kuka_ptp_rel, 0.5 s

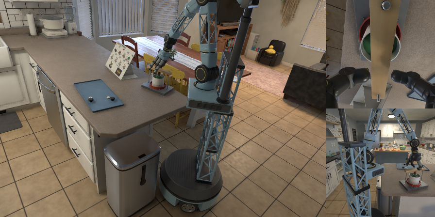R joints 45 10 2 135 17 21 -123, 445 -320 213, 26 -9 -96, 43 90 3, 37, tips 0 -31 158, 30 113 166, 0 29 160, -30 113 167. Torso joints 628. Base. Camera 248 1515 923, 6 -85 -52, -99 -13 10

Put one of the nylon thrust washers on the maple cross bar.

PTP_REL {A1 -8.26, A2 -1.44, A3 0.53, A4 -4.49, A5 -7.72, A6 6.18, A7 15.05}
GRIP(37.7)
SET_index({index_x 0.0, index_y 6.4, index_z -5.4})
SET_ring({ring_x 0.0, ring_y 5.0, ring_z -4.1})
